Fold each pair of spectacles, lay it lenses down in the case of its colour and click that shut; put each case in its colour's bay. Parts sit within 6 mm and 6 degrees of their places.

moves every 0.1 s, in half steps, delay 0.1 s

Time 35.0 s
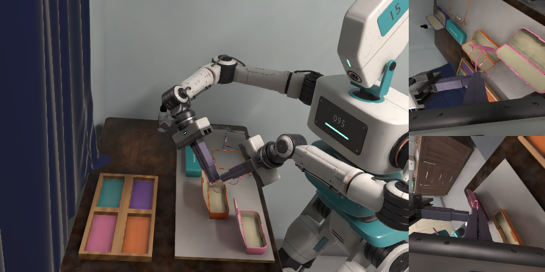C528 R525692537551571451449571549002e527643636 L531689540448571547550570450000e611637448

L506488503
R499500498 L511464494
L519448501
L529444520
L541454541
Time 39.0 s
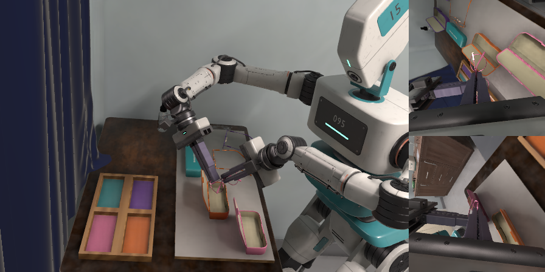C528 R525692537551570451449571548002e527643636 L532691542448571547550571450004e611637449

hold
L500500500498500501500
R500500500502500499522
hold
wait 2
R499498503
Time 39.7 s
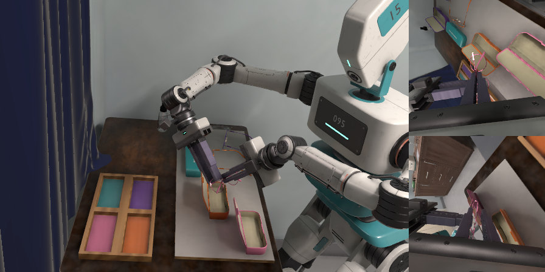C528 R525692537551571451449571549024e527643635 L531691542447571547550571450004e611637449

R490486510
R479470521 L502502499499498498500
R475464525 L515506490500494491500
R476466522 L528514480499490482500
R486480512 L535518472495480471500
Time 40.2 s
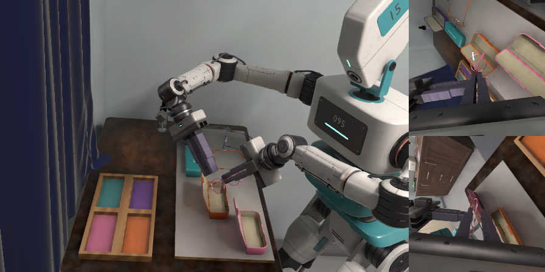C528 R521686541551571451449571549024e528641637 L533692541448572546553569450004e611636449

R496494505 L538522470493468458500
L539524472488454445500
L540526469482444439500e453450556
L540528469478440444500
L539528472476444452500
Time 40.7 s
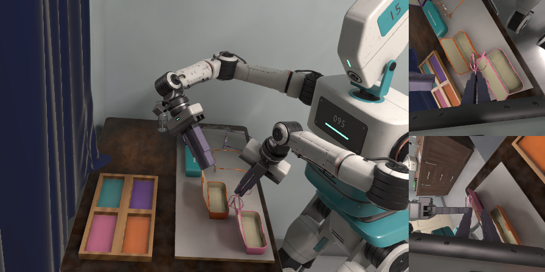C528 R519684543551571451449571549024e528640637 L544699532476595521593529477004e603626459

L536530474477454462500
L527532478482466476500
L521538484489482488500
L517542489494492494500
L509548495
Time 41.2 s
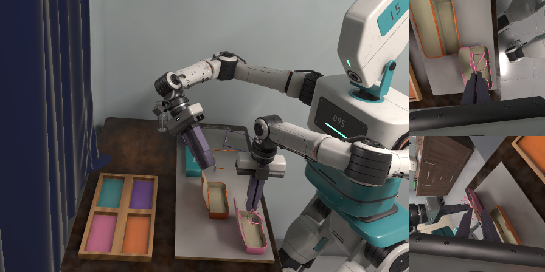C528 R519684543551571451449571549024e528640637 L552707526498600501600502507004e597625466

L504550498
L502530499
hold
L500500500
hold
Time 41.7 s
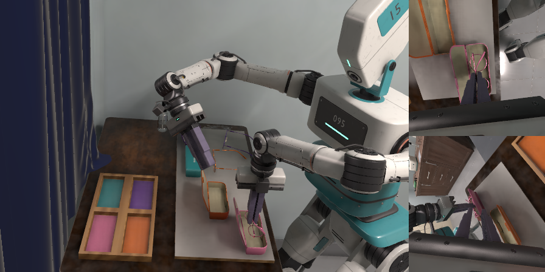C528 R519684543551571451449571549024e528640637 L554716525499600500600501508004e596629466

L500502500
L500516500
L500532500499500503500
L500536500
L500534500e494510506
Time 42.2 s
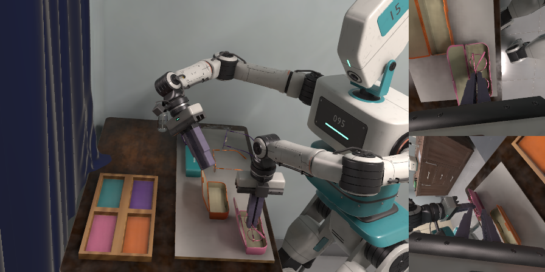C528 R519684543551571451449571549024e528640637 L554721525498600500600502508004e595631466

L500526500
L498518501
L500510500
L500502500500498500510
L500500500500500500509
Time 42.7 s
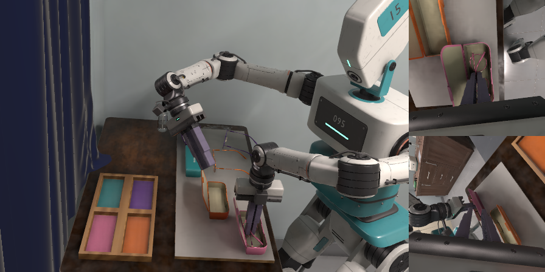C528 R519684543551571451449571549024e528640637 L554726525498600499600502509004e594633467

hold
hold
hold
hold
L500498500
L500480500
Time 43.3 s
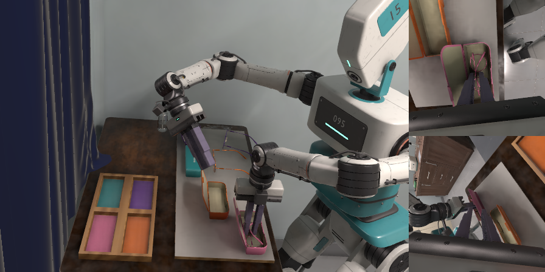C528 R519684543551571451449571549024e528640637 L554726525498600499600502508013e594633467

L500456500
L502436499501502497500
L503424501502504495500
L493424499
L476432497499500498487
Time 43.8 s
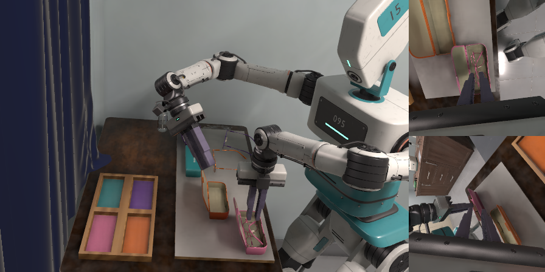C528 R519684543551571451449571549024e528640637 L554711525499600500600501507013e597627466

L448454497
L427480497
L432504496
L445520496
L470536499
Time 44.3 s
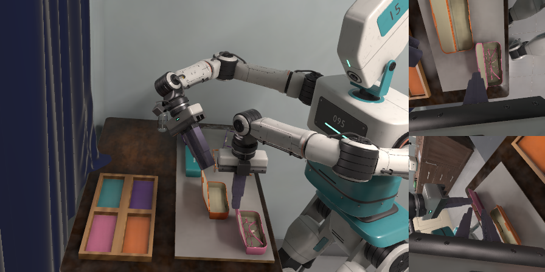C528 R519684543551571451449571549024e528640637 L538704524501600500600499507000e593626472

L488540500
L498526501
L500508500
hold
hold
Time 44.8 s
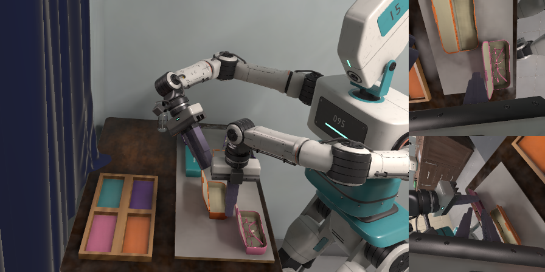C528 R519684543551571451449571549024e528640637 L536710524500600500600500507000e590630474

L528502501e509488488
L557504503
L565504503
L564506504
L559516504
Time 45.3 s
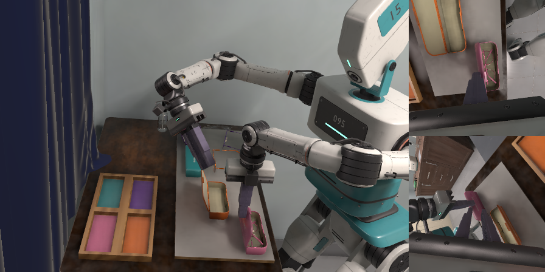C528 R519684543551571451449571549024e528640637 L547711525499600500600501507000e594628469

L552524503
L542528502
L528530501
L519526501
L512520500
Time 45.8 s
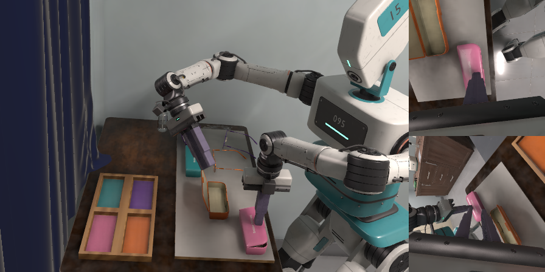C528 R519684543551571451449571549024e528640637 L559718525500600500600500507000e597629464

L504514500
L500512500
L500510500
L500510500
hold
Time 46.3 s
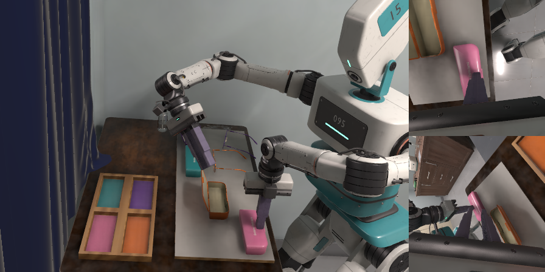C528 R519684543551571451449571549024e528640637 L560720526500600500600500507000e597630464

L500508500
L500498500
L497486499500502500540
L481480499500500500540
L470480499500500500540
L478488501502500499540
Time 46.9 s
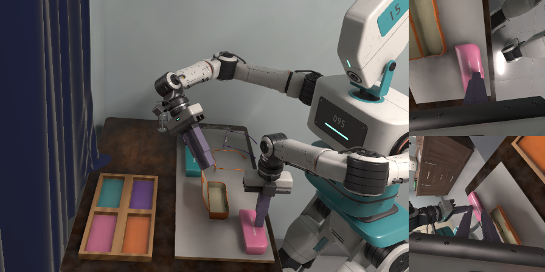C528 R519684543551571451449571549024e528640637 L557718525500600500600500507015e596629465

L493496499500500500540
L499500498500500500540
L500500500
hold
hold
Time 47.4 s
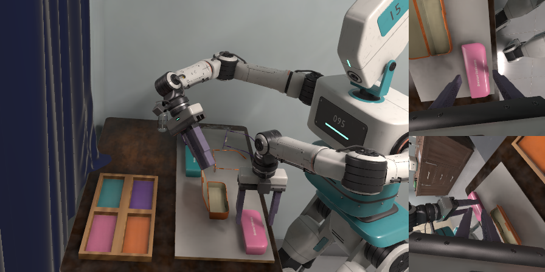C528 R519684543551571451449571549024e528640637 L555717525500600500600500507084e596629465

L500514500
L502528499e494506506
L502532499
L500528500
L501524502
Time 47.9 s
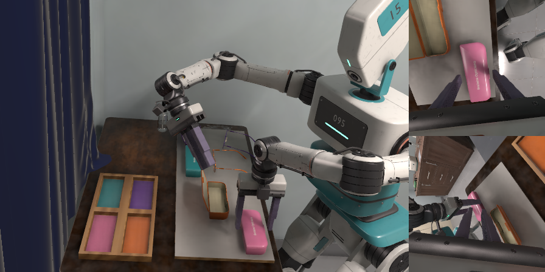C528 R519684543551571451449571549024e528640637 L556722525500600500600500507084e595631466

L500516500
L500508500
L500502500500500500460
L500500500500500500460
L500500500500500500460
hold
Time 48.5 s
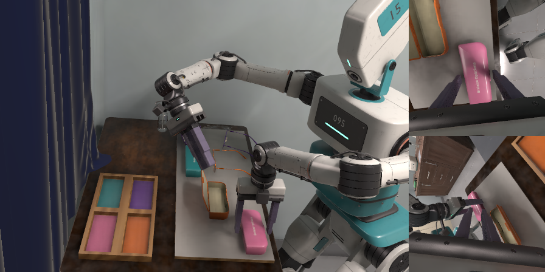C528 R519684543551571451449571549024e528640637 L556725525500600500600500507084e595633466

hold
L500500500500500500460
R499500498501500502500 L500496500500500500490
R495492482508500510500 L500472500500500500490
R490486465518500520500 L500444500498500501490
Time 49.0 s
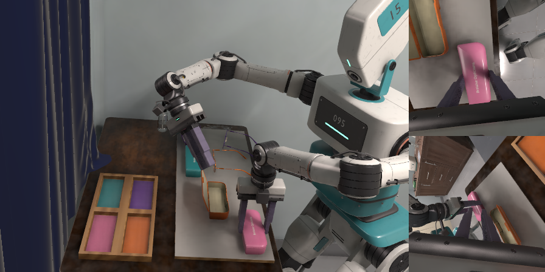C528 R518684542550572452448570550024e528640637 L556724525501600500600499507064e595633466

R482480451533500535500 L500420500
R476476445546500546500 L500408500
R474472444551500552500 L500418500
R472472449550500553500 L500440500
R476476456538500541500 L500468500
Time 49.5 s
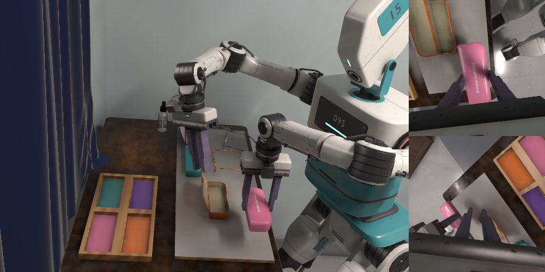C528 R513677528518597484429523567024e529623611 L556703525500600500600500507064e598623465

R484480467524500528500
R490490482510500515500 L498500501
R497496495
hold
R500500500500500500500
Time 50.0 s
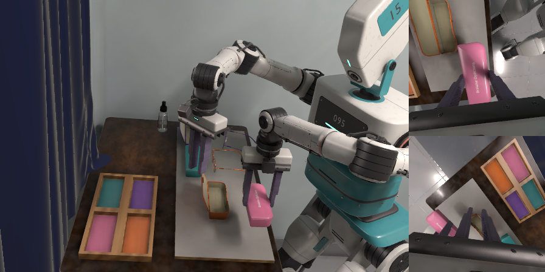C528 R510674522500600500427500569024e537616592 L556700525500600499600500507064e599621465

hold
hold
hold
B500500496
B500500488
B501500480
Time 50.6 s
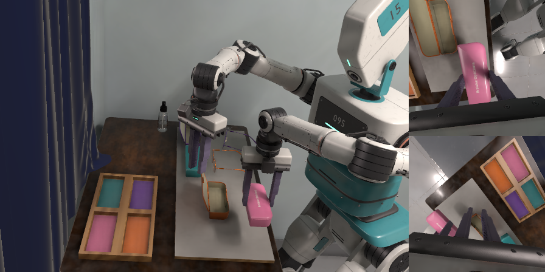C528 R510674523500600500428500569024e537616592 L555700526500600500600500506064e599621465

B501500473
B501500465
R501500502 B502500458
R499500503 L499498503 B503500451
B503500445
